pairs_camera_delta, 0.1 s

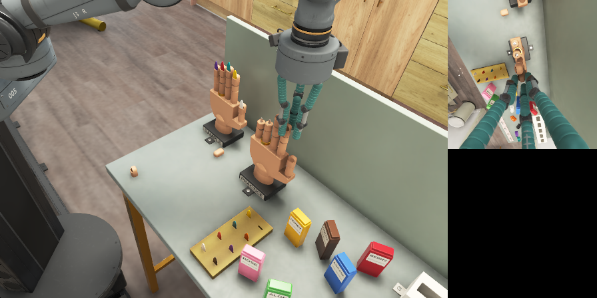R 139 -42 701, -2 72 69, 33 -65 69, 19. Base. Camera 682, 4 -70 -71

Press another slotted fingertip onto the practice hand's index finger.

position x=+0 y=-1 z=-1 rotation rx=+0.0 ry=+0.1 rz=-0.1 grip=-11 | base forward=+0 left=+0 turn_left=+0.0
